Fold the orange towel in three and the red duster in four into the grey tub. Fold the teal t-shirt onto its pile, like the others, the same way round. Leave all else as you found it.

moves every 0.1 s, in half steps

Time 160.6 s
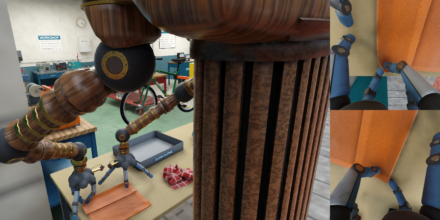C517 R437696526501599490481510598041t500470678i646500657m500531679r354500658e524567537 L391694486500600500600500494001t500508678i615500677m500487681r384500677e386571395

R505498491t500504500m500496500
R503498492t500504500m500496500
R504500494m500496500
R504502494t500503501m500495500
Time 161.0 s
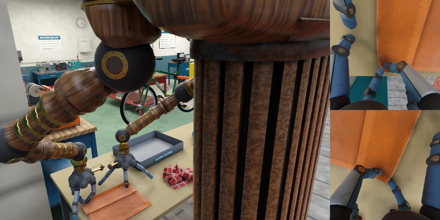C517 R438696524501599490480510598032t500475678i646500657m500526679r354500658e524567537 L391694486500600500600500494001t500508678i615500677m500487681r384500677e386571395

R504502494t500503501m500495500
R505502491t500504500m500496500
R505502491t500504500m500495500
R503504492t500504500m500495500
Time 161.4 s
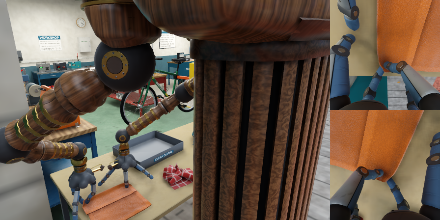C517 R438696523501599490481510598021t500481678i646500657m500521679r354500658e524568537 L391694486500600500600500494001t500508678i615500677m500487681r384500677e386571396

R503502492t500503501
R505502491t500503501m500496500
Rt500503501m500495500
R505504491t500504501m500495500
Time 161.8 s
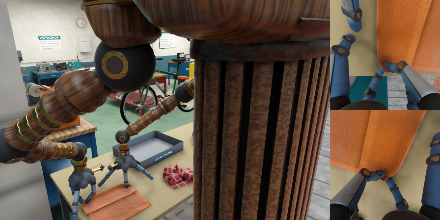C517 R438696522501599490480510598012t500486678i646500657m500517679r354500658e524568537 L391694486500600500600500494001t500508678i615500677m500487681r384500677e386571396

R505504491t500504501m500494500
R505504491t500504500m500494499
Rt500505497m500491495r501500501
R504504494t500517490i496500503m499474484r506500505
